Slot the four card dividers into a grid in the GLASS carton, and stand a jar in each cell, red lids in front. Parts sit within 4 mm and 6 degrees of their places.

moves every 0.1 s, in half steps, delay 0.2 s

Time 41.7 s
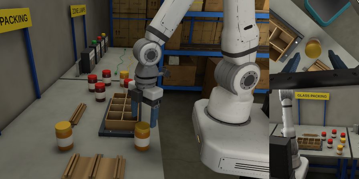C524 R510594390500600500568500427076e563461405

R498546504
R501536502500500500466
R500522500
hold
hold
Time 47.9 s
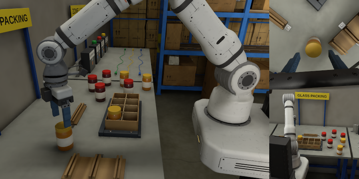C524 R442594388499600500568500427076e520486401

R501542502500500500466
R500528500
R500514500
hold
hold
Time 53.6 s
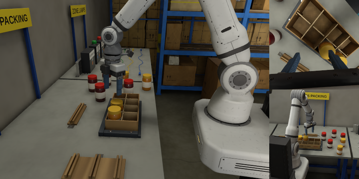C524 R476590447499600499568500427076e542470428

R444500607
R444502607503500500500
R444502607
R444502607
R444502607
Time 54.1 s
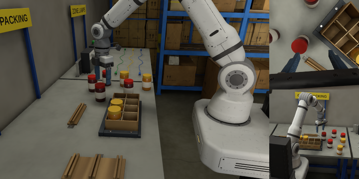C524 R461591475499600499568500427076e530482442

R446504605
R446506605
R452510592
R461512574
R476508542
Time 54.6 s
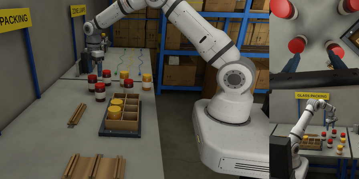C524 R447592502500600499568500427076e520501457

R490504519
hold
R502498499500500500500
hold
hold
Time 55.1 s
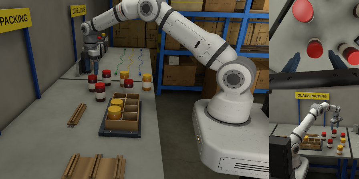C524 R443593510499600500568500427076e517507461

R499520498
R500540497
R502552499
R500546500500500500466
R500530500
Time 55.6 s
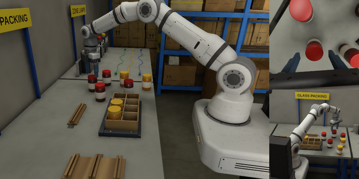C524 R443599509500600499568500427076e516508461

R500516500
hold
hold
hold
hold
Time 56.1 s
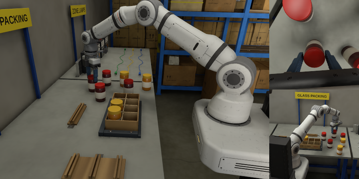C524 R443604509500600499568500427053e515511462

hold
hold
R502472499
R503444497
R508412491
R518402481
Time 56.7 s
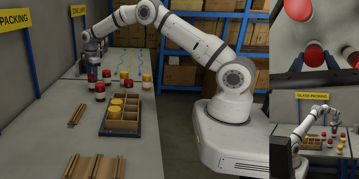C524 R443599509500600499568500427053e516509461

R532406464
R549422447
R560446432
R569466424
R571484420
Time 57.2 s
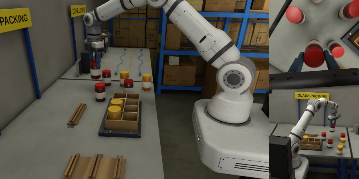C524 R452579499499600500568500427053e527489452

R572492419
R572496419
R572498419
R574498420
R575498419
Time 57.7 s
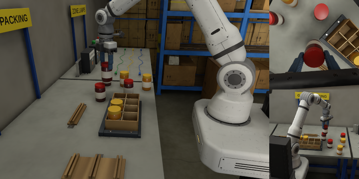C524 R471577478499600500568500427053e542473439

R574498417
R572498419
R572498419
R571498423
R560498435
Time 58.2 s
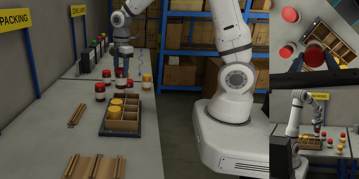C524 R490577457499600500568500427053e559463426

R543498452
R523498475
R508498491
hold
hold
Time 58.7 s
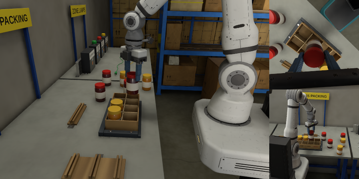C524 R500577447500600500568500427053e568460421

hold
R500518500
R498538501
R498548501
R498544501
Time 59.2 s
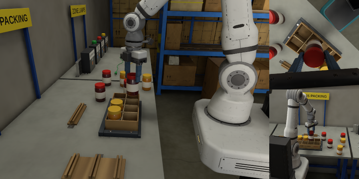C524 R499581447500600500568500427053e565460422

R500538500
R500536500
R500544500
R500554500
R500554500
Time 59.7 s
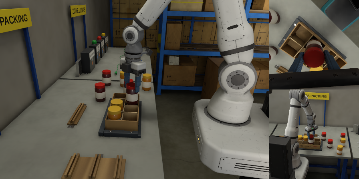C524 R499591447500600500568500427053e558463424

R500546500
R502530499
R502518499
R500506500
hold
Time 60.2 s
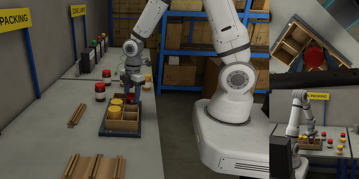C524 R499603447500600500568500427053e548467428

hold
R500502500500500500510
R500502500500500500509
hold
hold
R500486500
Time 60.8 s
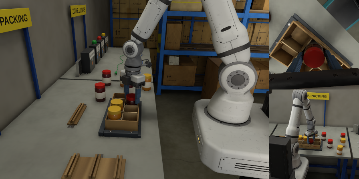C524 R499603447500600500568500427062e548467428

R500462500
R500444506500500500514
R500438516
R497450539
R492472568
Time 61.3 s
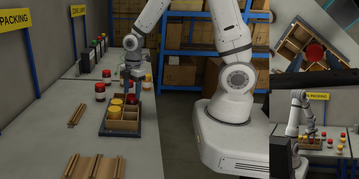C524 R499594448500600500568500427062e555464426

R491492590
R490502601
R490502604
R490502604
R490504604
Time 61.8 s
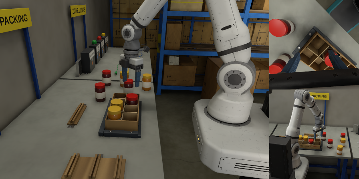C524 R497590470500600499568499427076e553466435

R489506603
R491508590503500500500
R494512569
R497512542
R499506520
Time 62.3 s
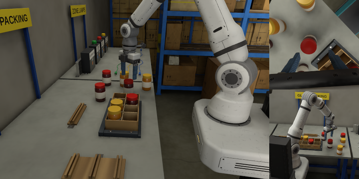C524 R494592494500600499568500427076e548473448

hold
hold
hold
R499520498
R499540496
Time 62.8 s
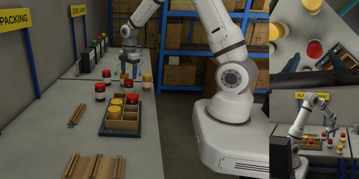C524 R494593496500600500568500427076e547474449

R499550496
R499544498500500500466
R500530500
R501516502
hold
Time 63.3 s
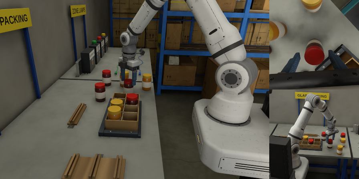C524 R494603496500600500568500427076e544477452

hold
hold
hold
hold
hold
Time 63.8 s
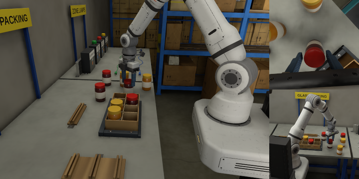C524 R494604496500600500568500427054e543478453

R500470497
R502438493
R504410478
R509402455
R512412431
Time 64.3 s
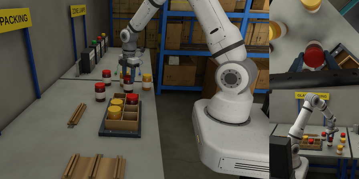C524 R494594494500600500568500427053e548473448

R516430412
R518454399
R519470394
R517484406
R515492429
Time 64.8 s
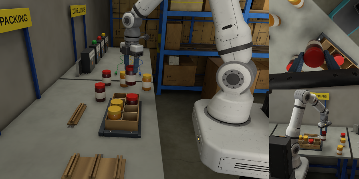C524 R498578472499600501568501427053e561463431

R508498461
hold
hold
hold
R500518500
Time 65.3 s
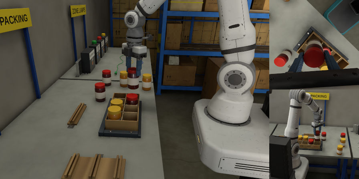C524 R500577462500600500568500427053e565461426

R497538500
R497548500
R497542500
R502536499
R500536500
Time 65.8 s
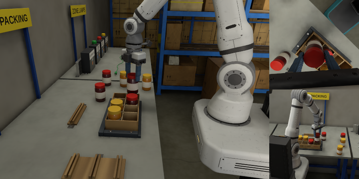C524 R500586462500600500568500427053e559463429

R500546500
R500554500
R500554500
R500546500
R500530500
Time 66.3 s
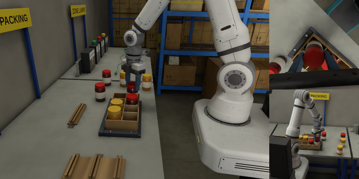C524 R499598462500600500568500427053e551467434

R503518500
hold
R500502500
hold
hold
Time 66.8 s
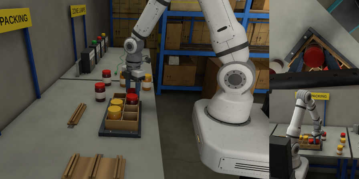C524 R500603462500600500568500427053e548469435

R500500500500500500510
R500500500500500500509
hold
hold
R500496500
R502472499
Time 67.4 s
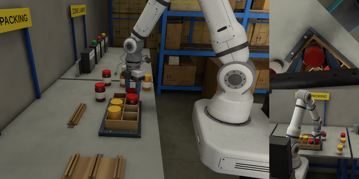C524 R499603462500600500568500427062e548469435

R501444502500500500514
R499430517
R493434538
R485458571
R480482596
